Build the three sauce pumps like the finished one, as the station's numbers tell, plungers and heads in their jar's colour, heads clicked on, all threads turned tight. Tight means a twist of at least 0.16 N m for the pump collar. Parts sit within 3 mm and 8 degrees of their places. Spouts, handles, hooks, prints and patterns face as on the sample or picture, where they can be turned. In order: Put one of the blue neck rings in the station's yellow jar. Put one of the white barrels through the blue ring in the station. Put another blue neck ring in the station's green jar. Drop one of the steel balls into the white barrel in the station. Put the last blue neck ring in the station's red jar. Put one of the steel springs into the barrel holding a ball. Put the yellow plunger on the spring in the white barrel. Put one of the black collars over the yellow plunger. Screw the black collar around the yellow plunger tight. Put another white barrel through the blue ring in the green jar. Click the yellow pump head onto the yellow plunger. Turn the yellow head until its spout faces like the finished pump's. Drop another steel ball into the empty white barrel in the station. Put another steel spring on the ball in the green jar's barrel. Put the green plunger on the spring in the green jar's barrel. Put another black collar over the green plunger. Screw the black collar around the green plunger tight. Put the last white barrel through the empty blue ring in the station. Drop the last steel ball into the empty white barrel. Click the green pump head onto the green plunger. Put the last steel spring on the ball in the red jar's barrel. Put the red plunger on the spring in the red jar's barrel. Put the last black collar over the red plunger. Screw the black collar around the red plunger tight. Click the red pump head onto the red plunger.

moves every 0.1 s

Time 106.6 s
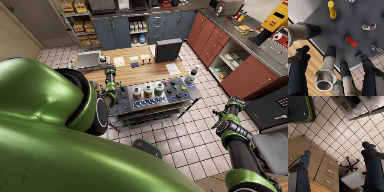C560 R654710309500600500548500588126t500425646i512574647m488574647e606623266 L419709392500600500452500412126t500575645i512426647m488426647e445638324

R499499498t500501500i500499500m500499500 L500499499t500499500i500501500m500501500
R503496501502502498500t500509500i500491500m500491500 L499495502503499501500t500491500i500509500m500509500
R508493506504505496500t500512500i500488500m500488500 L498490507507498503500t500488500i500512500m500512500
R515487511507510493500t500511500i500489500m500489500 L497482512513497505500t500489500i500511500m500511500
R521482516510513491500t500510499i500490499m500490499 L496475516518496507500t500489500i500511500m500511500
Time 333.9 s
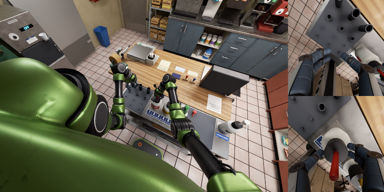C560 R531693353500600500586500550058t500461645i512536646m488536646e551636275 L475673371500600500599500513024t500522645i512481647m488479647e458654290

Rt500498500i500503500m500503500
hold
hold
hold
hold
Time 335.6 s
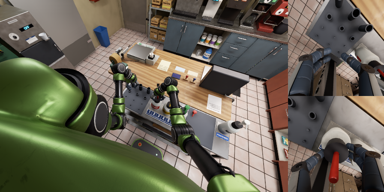C560 R531693353501600500600500507049t500466645i512533646m488533647e552640268 L475673371500600500599500513024t500522645i512481647m488479647e458654290

R501498498501548501500
R501498498501548500500
R501498499500547501500m500487497
R501498502501534500500
R502499502501520500500m500491498
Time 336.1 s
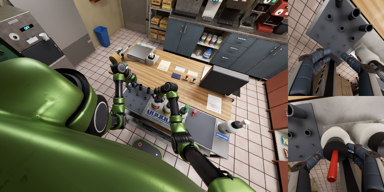C560 R531693353500600499587500451049t500465645i512533646m488531646e552647259 L475673371500600500599500513024t500522645i512481647m488479647e458654291

L501500500
R502499501501504500500
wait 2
R502498501t500509499i500493499m500494499
Rt500501500i500499500m500500501
Rt500498500i500501500m500502500
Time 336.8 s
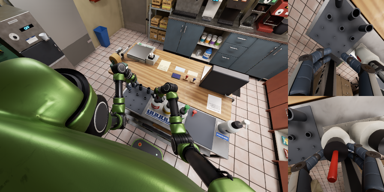C560 R531693353500600500585500447051t500464645i512534647m488533647e552647258 L475673371500600500599500513024t500522645i512481647m488479647e458654291

Rt500497500i500503500m500503500
Rt500497500i500504500m500503500
R501498499t500494500i500507500m500507500
R501493498t500494500
R501485497t500497500i500504500
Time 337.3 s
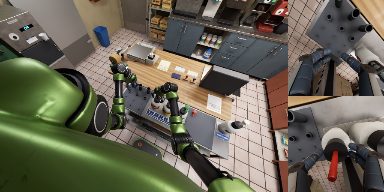C560 R531692353500600500584500446065t500458645i512541647m488539647e552647257 L475673371500600500599500513024t500522645i512481647m488479647e458654290

R500470498t500499500
R500455499
R501445499m500501500
R504442499
R517452503
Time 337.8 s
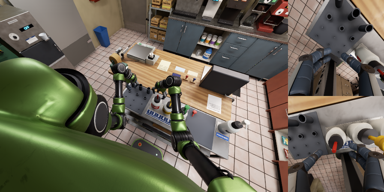C560 R532673353500600501584500446066t500457645i512541647m488541647e552645261 L475673371500600500599500513024t500522645i512481647m488479647e458654291

R531467507499501499500
R547488510
R558503510499501499500
R564515508
R566522504500501499500
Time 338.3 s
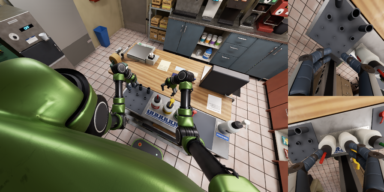C560 R550670357501600499584499445066t500457645i512541647m488541647e558642266 L475673371500600500599500513024t500522645i512481647m488479647e458654290

R565527501500501499500
R563529498500502499500
R562531494
R562532492500501499500
R561533489500501499500
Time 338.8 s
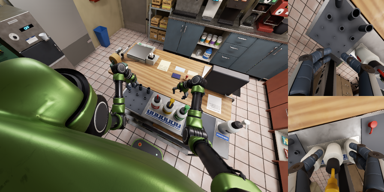C560 R579683356502600499583498444066t500457645i512541647m488541647e568642265 L475673371500600500599500513024t500522645i512481647m488479647e458654290

R560534486499501499500
R559534483
R558534481500501499500
R556535478500502498500
R555536476
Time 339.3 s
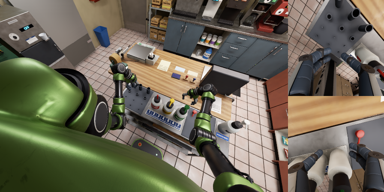C560 R601697350502600498582497442066t500457645i512541647m488541647e577641263 L475673371500600500599500513024t500522645i512481647m488479647e457654290

R553536473
R552535471500501499500
R547534470
R541531471499501499500
R530525477
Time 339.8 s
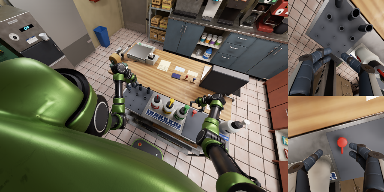C560 R622712339503600497581496441066t500457645i512541647m488541647e586640260 L475673371500600500599500513024t500522645i512481647m488479647e457654290

R518518484
R508511491
hold
hold
hold
hold
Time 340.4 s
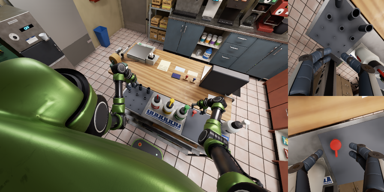C560 R627717335504600497581495441066t500457645i512541647m488541647e588639260 L475673371500600500599500513024t500522645i512481647m488479647e457654290

hold
hold
R499499500
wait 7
R500504498t500509500i500492500m500492500
R500510498t500503500i500498500m500498500
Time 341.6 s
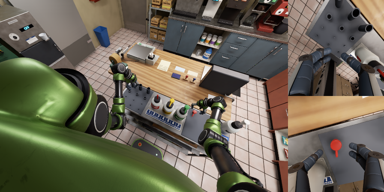C560 R626717336504600497581495441066t500458645i512541647m488541647e588639260 L475673371500600500599500513024t500522645i512481647m488479647e457654291

R500518498t500508499i500494499m500494499
R500522499t500505500i500495500m500495500
R500521499
R499517499t500503501i500495501m500496501
R499510499t500504500i500497500m500497500
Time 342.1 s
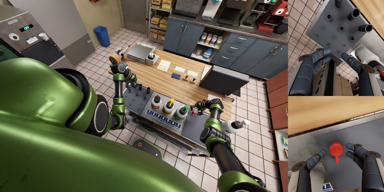C560 R627726335504600496581495441048t500467645i512533647m488533647e590636263 L475673371500600500599500513024t500522645i512481647m488479647e457654290

Rt500511498i500492499m500492499
Rt500501500i500499500m500499500
hold
Rt500495501
Rm500501500
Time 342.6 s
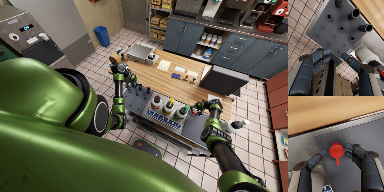C560 R626727336504600497581495441042t500470645i512530647m488530647e591635263 L475673371500600500599500513024t500522645i512481647m488479647e457654291

Rt500505500i500495500m500495500
R500500499t500505500
Rt500505500i500495500m500495500
R500500499t500505500i500495500m500495500
Rt500505500i500495500m500495500
Rt500500501i500495500m500495500
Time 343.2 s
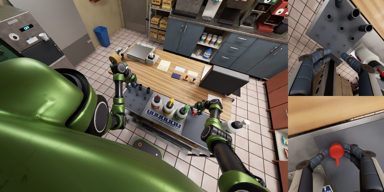C560 R627727336504600497581495441031t500475646i512524647m488524647e591635264 L475673371500600500599500513024t500522645i512481647m488479647e457654291

Rt500507498i500495498m500495498
Rt500521491i500484494m500484494
R499496498t500534482i500475489m500475489
R499489499t500536480i500472488m500472488
R498478501t500534482
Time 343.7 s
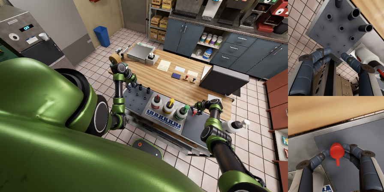C560 R627726336504600497581495441027t500478644i512523646m488523646e591635263 L475673371500600500599500513024t500522645i512481647m488479647e457654290

R495464505i500471488m500471488
R489452512500499500500
R481446520500498500500
R473446528500497500500
R467449532500497500500
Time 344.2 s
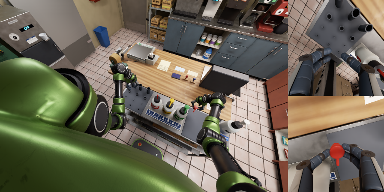C560 R621708342504600497582495442027t500479644i512522646m488523646e586638262 L475673371500600500599500513024t500522645i512481647m488479647e457654291

R461452533500497500500
R457455533500497500500
R453457530500497500500
R450459527500497500500
R447461523500497500500
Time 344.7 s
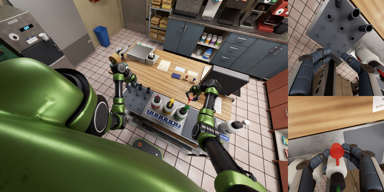C560 R606691354505600497584494446027t500479644i512522646m488523646e579636269 L475673371500600500599500513024t500522645i512481647m488479647e457654290

R445463519501497501500
R442464514500497501500
R440466509500497501500
R438467503500497500500
R437470497500497500500
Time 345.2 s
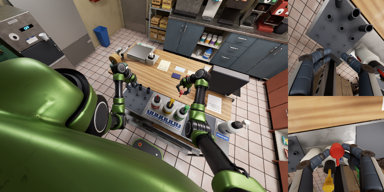C560 R579675362505600497586494450027t500479644i512522646m488523646e570636272 L475673371500600500599500513024t500522645i512481647m488479647e457654290

R437472490500497500500
R437474484
R438477478500497501500
R439481472500497501500
R443487468500497501500
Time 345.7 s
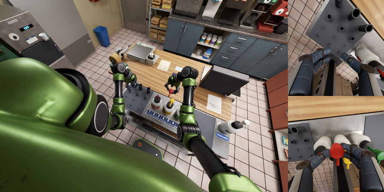C560 R553664356505600498588494453027t500479644i512522646m488523646e559640269 L475673371500600500599500513024t500522645i512481647m488479647e458654290

R449494466
R461502471500498500500
R476509479
R489510488
R496507495
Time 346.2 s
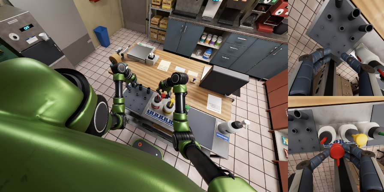C560 R538665346505600498589494456027t500479644i512522646m488523646e553645261 L475673371500600500599500513024t500522645i512481647m488479647e458654291

hold
R500501498
hold
Rt500532483i500471487m500471487
hold
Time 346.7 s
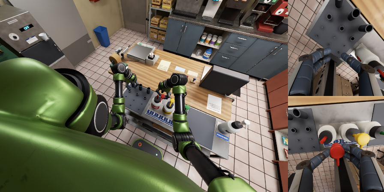C560 R537666345505600498589494456027t500479644i512522646m488523646e553646260 L475673371500600500599500513024t500522645i512481647m488479647e458654290

hold
hold
R502499499
hold
R501499498
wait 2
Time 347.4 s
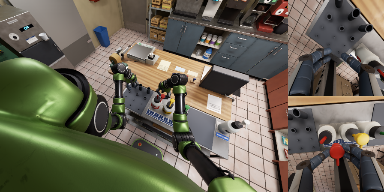C560 R538666345505600498589495456027t500478644i512522646m488523646e553646260 L475673371500600500599500513024t500522645i512481647m488479647e458654291

hold
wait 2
R495501504
R489502510499500500500
R484504514
R483504515
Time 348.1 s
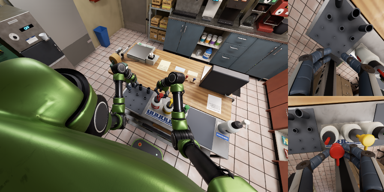C560 R534667349505600497589494456027t500478644i512522646m488523646e552644263 L475673371500600500599500513024t500522645i512481647m488479647e458654291

R483504515
R484504514500500499500
R489506510
R495509504500500500500
R499510500
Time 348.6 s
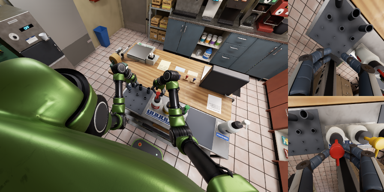C560 R529670354506600496589493456027t500478644i512522646m488523646e550642266 L475673371500600500599500513024t500522645i512481647m488479647e458654290

R500510498
R500507498
hold
Rt500532484i500470487
hold
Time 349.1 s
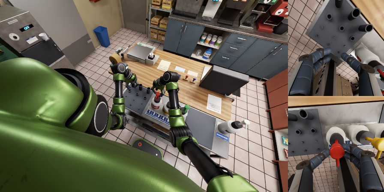C560 R529672354506600497589493456027t500478644i512522646m488523646e550642266 L475673371500600500599500513024t500522645i512481647m488479647e458654291

hold
R502507498
R503510498
R503514497
R503514497
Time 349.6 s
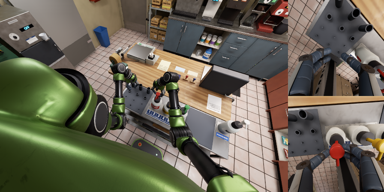C560 R529673355506600497589494456027t500478644i512522646m488523646e550642266 L475673371500600500599500513024t500522645i512481647m488479647e458654291

R504517496
R504519496t500533482i500471488m500472489
R503517496
R502515496
R501511496
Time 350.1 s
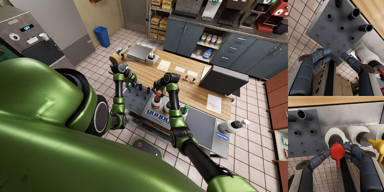C560 R530675355506600498589494456027t500480643i512524646m488524646e550643267 L475673372500600500599500513024t500522645i512481647m488479647e458654292

R501507497
R501503497
R501500497
R501499497
hold
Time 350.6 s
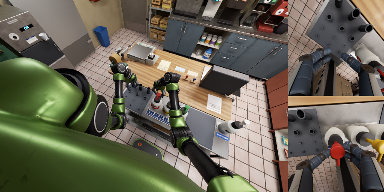C560 R530674354506600496589493456027t500480643i512524646m488524646e550642265 L475673371500600500599500513024t500522645i512481647m488479647e458654291

hold
hold
R500499497t500517493i500484495m500484495
R500499498t500499500i500499500m500499500
Rt500499500i500501500m500501500
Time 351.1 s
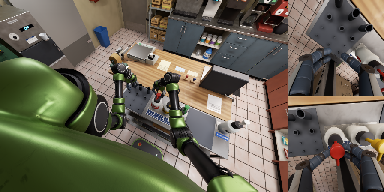C560 R530674353506600496589493456030t500478643i512524647m488525646e550643265 L475673371500600500599500513024t500522645i512481647m488479647e458654291

Rt500498500i500503500m500503500
Rt500498500i500504500m500504500
R500498498t500493501i500507500m500507500
R501493498t500491502
R501486498m500504500
R504476495500502500500m500501500
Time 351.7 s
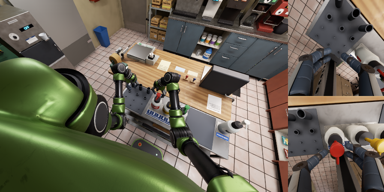C560 R530672353506600496589493456046t500469645i512532647m488532646e550642265 L475673371500600500599500513024t500522645i512481647m488479647e458654291

R510468490500504500500
R523469479501508500500t500499500
R536474468501511501500t500499500
R546482459501514501500
R550487455501515501500
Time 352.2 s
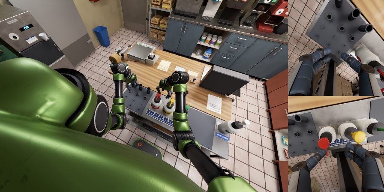C560 R541661345504600497584495446048t500467645i512533647m488532646e554646260 L475673371500600500599500513024t500522645i512481647m488479647e458654290

R552492453501515501500
R552495453500515500500
R553497453500515500500
R553498453500515500500
R553499453501515501500
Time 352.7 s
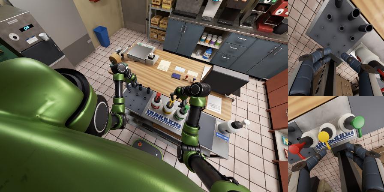C560 R562659326502600498570497428048t500467645i512533647m488532646e560652245 L475673371500600500599500513024t500522645i512481647m488479647e458654291

R552500453501514501500
R552501452501514500500
R552501452500515500500
R553502453500515500500
R552503454500515500500
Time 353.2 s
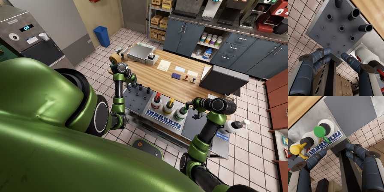C560 R584659307501600499553499415048t500467645i512533647m488532646e562656231 L475673371500600500599500513024t500522645i512481647m488479647e458654291

R549504456501514500500
R544505460501513500500
R534505469500510500500
R523505479500507500500
R512504489
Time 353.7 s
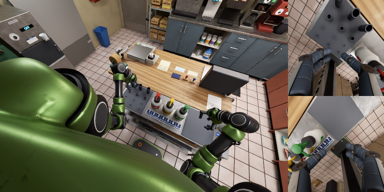C560 R601661292500600500538500407048t500467645i512533647m488532646e562657224 L475673372500600500599500513024t500522645i512481647m488479647e457654291

R505502495
hold
hold
hold
hold
